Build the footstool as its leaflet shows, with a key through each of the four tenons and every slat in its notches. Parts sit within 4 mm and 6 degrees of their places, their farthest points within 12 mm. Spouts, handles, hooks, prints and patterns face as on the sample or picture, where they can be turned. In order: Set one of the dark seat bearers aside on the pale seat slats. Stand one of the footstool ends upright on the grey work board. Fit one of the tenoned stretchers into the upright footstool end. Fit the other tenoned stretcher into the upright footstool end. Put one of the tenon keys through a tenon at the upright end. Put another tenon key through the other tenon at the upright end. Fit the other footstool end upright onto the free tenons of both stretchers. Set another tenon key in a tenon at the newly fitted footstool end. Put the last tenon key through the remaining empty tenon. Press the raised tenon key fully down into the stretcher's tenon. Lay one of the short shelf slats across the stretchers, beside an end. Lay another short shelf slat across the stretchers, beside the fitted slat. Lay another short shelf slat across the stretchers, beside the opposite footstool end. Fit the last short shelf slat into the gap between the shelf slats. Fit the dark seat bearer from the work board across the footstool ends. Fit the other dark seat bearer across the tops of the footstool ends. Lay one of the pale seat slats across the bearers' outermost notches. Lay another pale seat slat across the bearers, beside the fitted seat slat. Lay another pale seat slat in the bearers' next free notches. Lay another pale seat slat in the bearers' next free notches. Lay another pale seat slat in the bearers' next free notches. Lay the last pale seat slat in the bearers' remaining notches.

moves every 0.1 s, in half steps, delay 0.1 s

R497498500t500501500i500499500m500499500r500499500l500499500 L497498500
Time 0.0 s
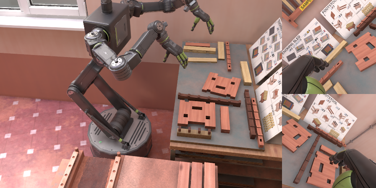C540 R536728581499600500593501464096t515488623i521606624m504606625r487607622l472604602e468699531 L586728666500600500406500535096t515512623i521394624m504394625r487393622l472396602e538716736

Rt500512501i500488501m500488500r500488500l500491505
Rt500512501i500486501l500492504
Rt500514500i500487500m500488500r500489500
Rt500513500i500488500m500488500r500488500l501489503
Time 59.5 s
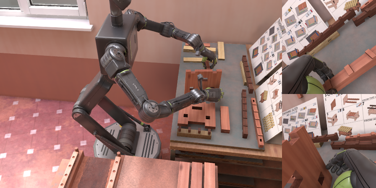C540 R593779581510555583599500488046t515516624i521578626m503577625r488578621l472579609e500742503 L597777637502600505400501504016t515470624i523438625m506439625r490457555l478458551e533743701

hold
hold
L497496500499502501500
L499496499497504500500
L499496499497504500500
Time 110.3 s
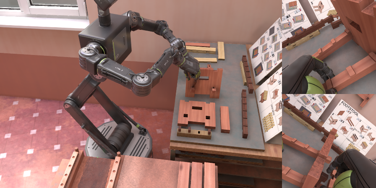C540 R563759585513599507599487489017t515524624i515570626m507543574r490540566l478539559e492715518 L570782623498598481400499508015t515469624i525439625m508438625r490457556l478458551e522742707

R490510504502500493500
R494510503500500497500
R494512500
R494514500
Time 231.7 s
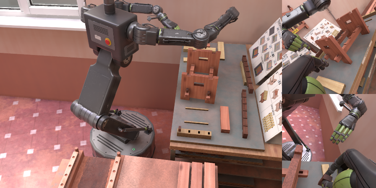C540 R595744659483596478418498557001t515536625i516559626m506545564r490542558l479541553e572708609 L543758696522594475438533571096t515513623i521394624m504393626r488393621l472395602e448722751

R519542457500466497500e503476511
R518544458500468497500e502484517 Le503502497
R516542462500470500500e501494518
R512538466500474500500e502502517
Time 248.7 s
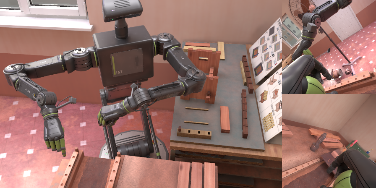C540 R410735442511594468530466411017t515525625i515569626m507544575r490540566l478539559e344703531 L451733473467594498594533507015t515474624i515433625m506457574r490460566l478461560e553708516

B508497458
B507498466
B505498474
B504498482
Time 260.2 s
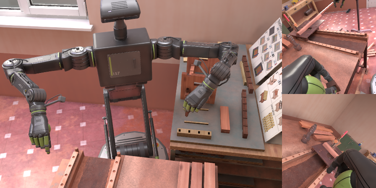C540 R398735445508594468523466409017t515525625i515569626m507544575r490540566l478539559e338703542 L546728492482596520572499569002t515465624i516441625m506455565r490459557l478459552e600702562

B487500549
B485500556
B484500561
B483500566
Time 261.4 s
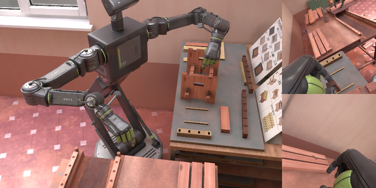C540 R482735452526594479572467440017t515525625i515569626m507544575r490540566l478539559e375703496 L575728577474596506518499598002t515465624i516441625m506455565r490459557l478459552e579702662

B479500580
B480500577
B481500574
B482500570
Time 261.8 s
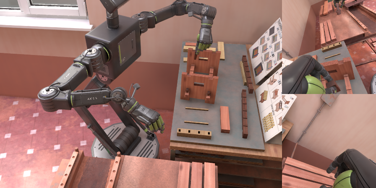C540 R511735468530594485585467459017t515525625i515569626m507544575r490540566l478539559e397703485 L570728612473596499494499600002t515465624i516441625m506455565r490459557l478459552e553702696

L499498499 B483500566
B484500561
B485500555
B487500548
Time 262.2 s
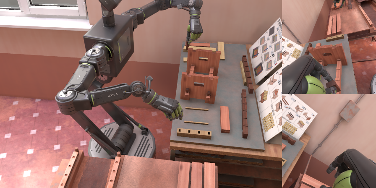C540 R531735486532594492591467476017t515525625i515569626m507544575r490540566l478539559e416703480 L561728638474596494474499597002t515465624i516441625m506455565r490459557l478459552e527702718

B490501541
B492501534
B493500526
B495500519
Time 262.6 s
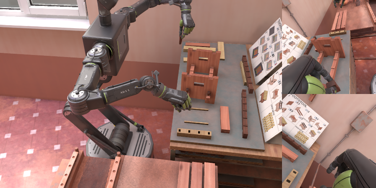C540 R541735499533594495593467487017t515525625i515569626m507544575r490540566l478539559e429703479 L553728654475596491463499593002t515465624i516441625m506455565r490459557l478459552e508702730

B497500511
hold
hold
hold
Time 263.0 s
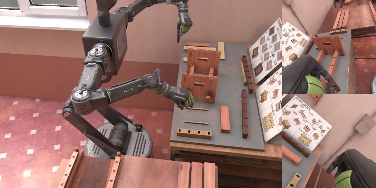C540 R543735502533594496594466489017t515525625i515569626m507544575r490540566l478539559e433703479 L551728657475596490460499592002t515465624i516441625m506455565r490459557l478459552e502702733

hold
hold
hold
L501498501500496500500
L506498500500490500500
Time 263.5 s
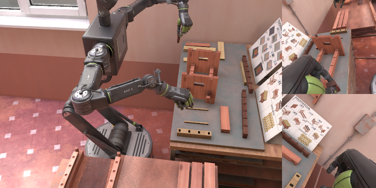C540 R543735501533594496594466489017t515525625i515569626m507544575r490540566l478539559e432703479 L551728657475596490460499592002t515465624i516441625m506455565r490459557l478459552e502702733

L513496499500482500500
L521494496500474500500
L527494496501466499500
L530494494500464497500
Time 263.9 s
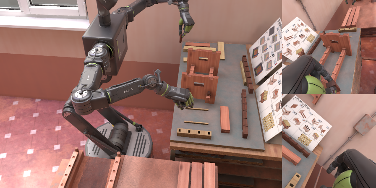C540 R543735501533594496594467489017t515525625i515569626m507544575r490540566l478539559e433703479 L555727656476596486446499584002t515465624i516441625m506455565r490459557l478459552e502702733

L533494494500462497500
L533496494500462500500
L530496494500462500500
L530498494500462497500
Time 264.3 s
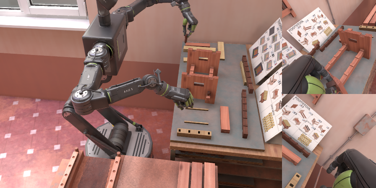C540 R543735501533594496594466489017t515525625i515569626m507544575r490540566l478539559e433703479 L563727654481596481425498566002t515465624i516441625m506455565r490459557l478459552e503701732

L531506495500464497500
L530518494500464500500
L527538494500466500500
L523556495501472499500e504504496
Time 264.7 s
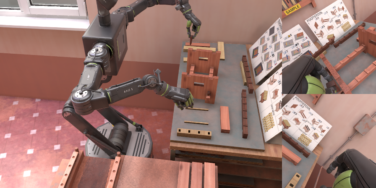C540 R543735501533594496594466489017t515525625i515569626m507544575r490540566l478539559e433703479 L570730653488597477409499542002t515465624i516441625m506455565r490459557l478459552e505701731

L514576497501480499500
L508586500499486499500
L503590503499490499500
L501582501500492500500
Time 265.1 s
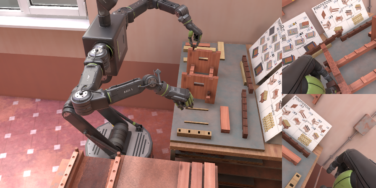C540 R543735501533594496594466489017t515525625i515569626m507544575r490540566l478539559e432703479 L574747652492597476404499529002t515465624i516441625m506455565r490459557l478459552e506704730

L499560501
L499536501500498500500
L499516501
L499502501
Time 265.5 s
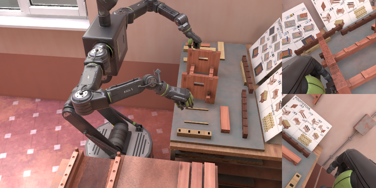C540 R543735501533594496594466489017t515525625i515569626m507544575r490540566l478539559e432703479 L574759652492597476404499526002t515465624i516441625m506455565r490459557l478459552e506708730

hold
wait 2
L500500500500498497500
L500502500
L501504499500498497500
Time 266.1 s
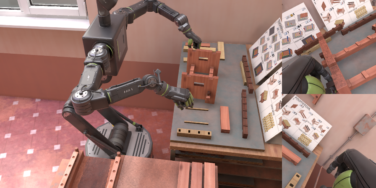C540 R543735501533594496594466489017t515525625i515569626m507544575r490540566l478539559e432703479 L574759652493597476403500526002t515465624i516441625m506455565r490459557l478459552e506709730

L503506497502498496500
L503508497
L501506499
L500506500
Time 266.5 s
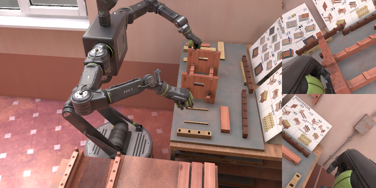C540 R543735501533594496594466489017t515525625i515569626m507544575r490540566l478539559e432703479 L575761652496597476403502525002t515465624i516441625m506455565r490459557l478459552e506709730

L499506501
L499506501
hold
hold
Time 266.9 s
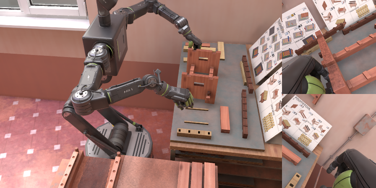C540 R543735501533594496594466489017t515525625i515569626m507544575r490540566l478539559e433703479 L575763652496597476403502525002t515465624i516441625m506455565r490459557l478459552e507710729

L497502500
L497504500
L497506500
L497506500
L497508500500502500500
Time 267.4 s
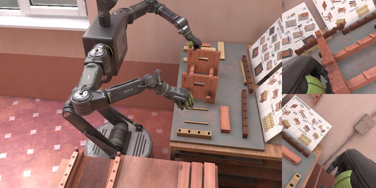C540 R543735501533594496594466489017t515525625i515569626m507544575r490540566l478539559e433703479 L575763651496597476403502525002t515465624i516441625m506455565r490459557l478459552e507710729

L497508500
L497508500
hold
hold
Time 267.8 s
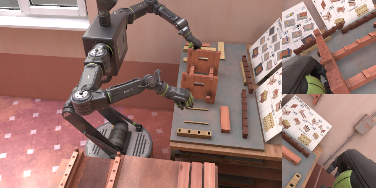C540 R543735501533594496594467489017t515525625i515569626m507544575r490540566l478539559e433703479 L575765651496597476403502525002t515465624i516441625m506455565r490459557l478459552e507711729

hold
L497498500
hold
L496500498
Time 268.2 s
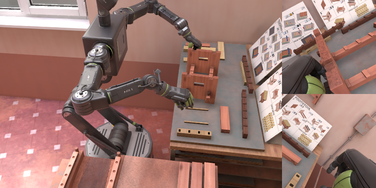C540 R543735501533594496594466489017t515525625i515569626m507544575r490540566l478539559e433703479 L575765651496597476403502525002t515465624i516441625m506455565r490459557l478459552e507711729

hold
L496502498
L497504500
L497504500
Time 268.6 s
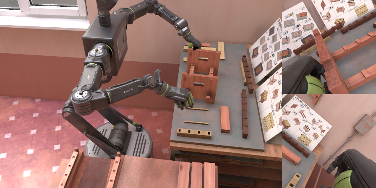C540 R543735501533594496594466489017t515525625i515569626m507544575r490540566l478539559e433703479 L575765651496597476403502526002t515465624i516441625m506455565r490459557l478459552e507711729

L499502501
hold
L499502501
hold
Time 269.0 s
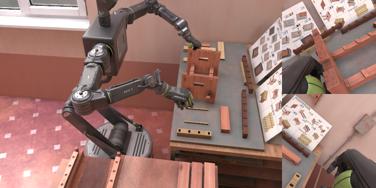C540 R543735501533594496594466489017t515525625i515569626m507544575r490540566l478539559e433703479 L575765651496597476403502526002t515464624i516441625m506455565r490459557l478459552e507711729

hold
Lt501497499i500504499
Lt500499500i500501500
Lt500502500i500498500
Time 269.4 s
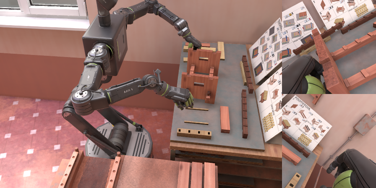C540 R543735501533594496594466489017t515525625i515569626m507544575r490540566l478539559e433703479 L575765651496597476403502526002t515465624i516441626m506455565r490459557l478459552e507711729

Lt500504500i500496500
Lt500507500i500494500m500500502r500500502l500500502
Lm500502504r500501504l501502503
Lt500503500i499498500m500500503l501503503
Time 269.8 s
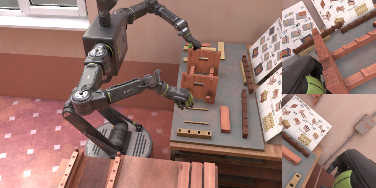C540 R543735501533594496594467489017t515525625i515569626m507544575r490540566l478539559e433703479 L575766651495597476403502526010t515470625i516435626m506455566r490459558l478459553e507711729

Lm500502504l501501503
Lm500502504r500500502l500501503
Lm500501504r500500502l500500502
Lr500500502l500500502
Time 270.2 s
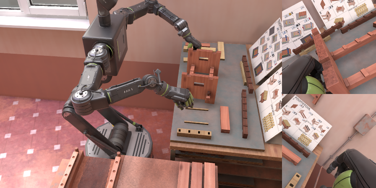C540 R543735501533594496594466489017t515525625i515569626m507544575r490540566l478539559e432703479 L575766651496597476403502526011t515472625i515434626m506458571r490460562l478461557e507711729

L499496501m500499502r500500502
L499494501r500500502l501500502
L499492501r500500502
L500490503m500499501
L501492501
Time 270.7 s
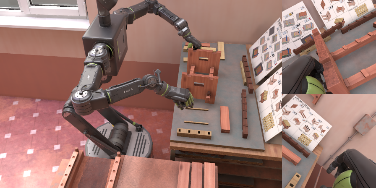C540 R543735501533594496594466489017t515525625i515569626m507544575r490540566l478539559e432703479 L575765651496597476403502525011t515472625i515434626m507457573r490460565l479461559e507711729

L500494500
hold
hold
hold
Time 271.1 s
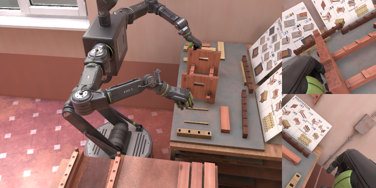C540 R543735501533594496594466489017t515525625i515569626m507544575r490540566l478539559e432703479 L575764651496597476403502525012t515472625i515434626m507456574r490460566l479461560e507711729

L499494501t500504500i500497500
L497488503
L496480504499498499500i500497500
L494476506497498497500t500501500
L486480505496498493500
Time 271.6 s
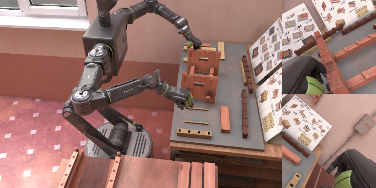C540 R543735501533594496594467489017t515525625i515569626m507544575r490540566l478539559e432703479 L575762651496597476403502525017t515476625i515432626m507456574r490460566l479461560e506710730

L477484508493496487500
L474492508492496486500
L474498505493496487500
L480504502496496490500
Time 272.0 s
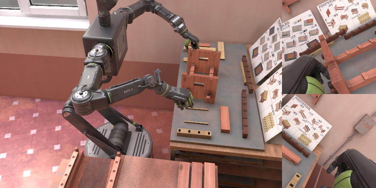C540 R543735501533594497594466489017t515525625i515569626m507544575r490540566l478539559e432703479 L572759652505596472403511522017t515476625i515431626m507456574r490460566l479461560e501710733

L489506500497498494500
L494510500
L497512500
L497514500500500500500
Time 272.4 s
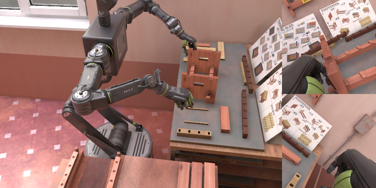C540 R543735501533594496594466489017t515525625i515569626m507544575r490540566l478539559e433703479 L569760652510595470404517520017t515476625i515431626m507456574r490460566l479461560e498710735

L497518500
L499520501
L499522501
Li500503499
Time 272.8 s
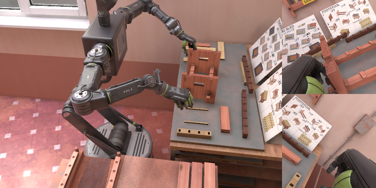C540 R543735501533594496594466489017t515525625i515569626m507544575r490540566l478539559e433703479 L570761652512594469404519520018t515476625i515429626m507456574r490460566l479461560e498711735

Li500505499
Li500506499
Li500507499
Li501508499
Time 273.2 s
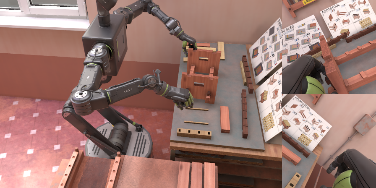C540 R543735501533594497594466489017t515525625i515569626m507544575r490540566l478539559e433703479 L570761652512594469404519520019t515476625i515427625m507456574r490460566l479461560e498711735

hold
L493518501501500504500i501507500
L491520503501498501500
L493522504
